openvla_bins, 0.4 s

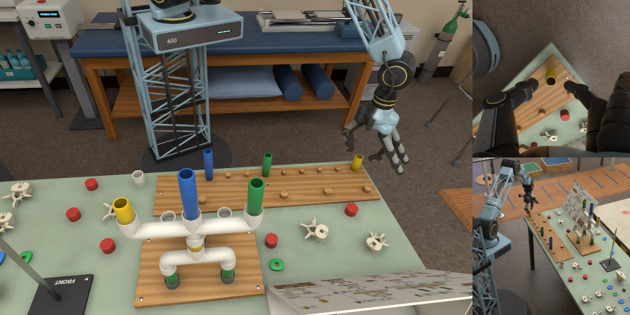R 407 -21 921, -2 73 68, 78 44 -45, 48, tips 0 -37 176, 30 122 159, 0 35 178, -30 123 159. Base. Camera 1421, 2 -73 -69

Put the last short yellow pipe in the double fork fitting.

128 134 134 128 128 128 67 128 133 128 128 128 128 128 123 128 128 128 128 128 128 128
